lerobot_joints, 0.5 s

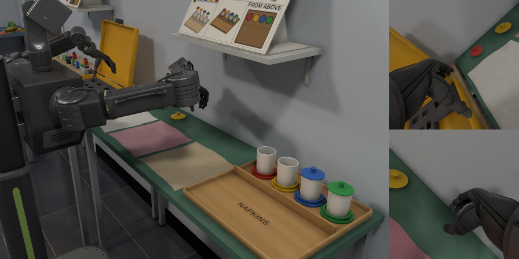R joints 99 28 -98 92 65 -67 65, 604 -58 112, -1 0 -100, 99 11 -1, 35, tips 13 16 105, 20 63 106, 5 63 106, -8 34 55, -18 33 50. L joints 134 98 -111 124 81 -79 27, 415 405 182, 0 0 -100, -100 0 0, 81, tips 13 10 103, 18 -89 104, 3 -90 105, -11 -90 102, -24 -88 86. Torso joints 607. Base. Camera -230 -1193 645, 53 74 -41, 81 -59 0
{"right_j1.pos": 99.2, "right_j2.pos": 28.1, "right_j3.pos": -98.4, "right_j4.pos": 92.1, "right_j5.pos": 65.3, "right_j6.pos": -67.1, "right_j7.pos": 64.6, "right_grip.pos": 43, "right_thumb_x.pos": 12.6, "right_thumb_y.pos": 15.6, "right_thumb_z.pos": 104.6, "right_index_x.pos": 20.5, "right_index_y.pos": 62.8, "right_index_z.pos": 106.0, "right_middle_x.pos": 5.1, "right_middle_y.pos": 63.5, "right_middle_z.pos": 105.7, "right_ring_x.pos": -8.3, "right_ring_y.pos": 33.9, "right_ring_z.pos": 55.4, "right_little_x.pos": -18.3, "right_little_y.pos": 32.6, "right_little_z.pos": 49.7, "left_j1.pos": 133.6, "left_j2.pos": 98.1, "left_j3.pos": -110.9, "left_j4.pos": 123.7, "left_j5.pos": 81.0, "left_j6.pos": -78.6, "left_j7.pos": 26.6, "left_grip.pos": 100, "left_thumb_x.pos": 12.6, "left_thumb_y.pos": 10.4, "left_thumb_z.pos": 103.3, "left_index_x.pos": 17.7, "left_index_y.pos": -89.1, "left_index_z.pos": 104.2, "left_middle_x.pos": 3.4, "left_middle_y.pos": -89.5, "left_middle_z.pos": 105.2, "left_ring_x.pos": -10.5, "left_ring_y.pos": -90.1, "left_ring_z.pos": 102.1, "left_little_x.pos": -23.7, "left_little_y.pos": -87.9, "left_little_z.pos": 85.7, "t1.pos": 607.4, "forward.pos": 0.0, "left.pos": 0.0, "turn_left.pos": 0.0}

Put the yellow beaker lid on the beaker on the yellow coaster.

{"right_j1.pos": 95.2, "right_j2.pos": 9.0, "right_j3.pos": -97.5, "right_j4.pos": 74.2, "right_j5.pos": 64.8, "right_j6.pos": -63.5, "right_j7.pos": 60.8, "right_grip.pos": 43, "right_thumb_x.pos": 12.6, "right_thumb_y.pos": 15.2, "right_thumb_z.pos": 104.6, "right_index_x.pos": 20.4, "right_index_y.pos": 62.7, "right_index_z.pos": 105.9, "right_middle_x.pos": 5.0, "right_middle_y.pos": 63.9, "right_middle_z.pos": 105.6, "right_ring_x.pos": -8.4, "right_ring_y.pos": 33.9, "right_ring_z.pos": 55.0, "right_little_x.pos": -18.1, "right_little_y.pos": 32.5, "right_little_z.pos": 49.7, "left_j1.pos": 133.6, "left_j2.pos": 98.2, "left_j3.pos": -110.9, "left_j4.pos": 123.8, "left_j5.pos": 81.0, "left_j6.pos": -78.6, "left_j7.pos": 26.6, "left_grip.pos": 100, "left_thumb_x.pos": 12.6, "left_thumb_y.pos": 10.4, "left_thumb_z.pos": 103.3, "left_index_x.pos": 17.7, "left_index_y.pos": -89.1, "left_index_z.pos": 104.2, "left_middle_x.pos": 3.4, "left_middle_y.pos": -89.6, "left_middle_z.pos": 105.2, "left_ring_x.pos": -10.5, "left_ring_y.pos": -90.1, "left_ring_z.pos": 102.1, "left_little_x.pos": -23.7, "left_little_y.pos": -87.9, "left_little_z.pos": 85.7, "t1.pos": 607.9, "forward.pos": -0.1, "left.pos": 0.0, "turn_left.pos": 0.0}
